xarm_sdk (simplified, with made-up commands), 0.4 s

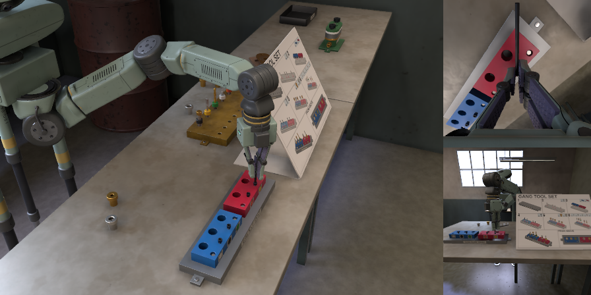R 829 75 93, 1 0 -100, 78 63 0, 4. Base. Camera 1118 -765 767, -34 75 -56, 91 41 -1
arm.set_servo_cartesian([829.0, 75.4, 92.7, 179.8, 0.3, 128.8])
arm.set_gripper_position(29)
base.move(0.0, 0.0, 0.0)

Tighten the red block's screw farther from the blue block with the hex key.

arm.set_servo_cartesian([831.3, 76.3, 90.7, 180.0, 0.3, 85.3])
arm.set_gripper_position(0)
base.move(-0.1, 0.0, 0.0)
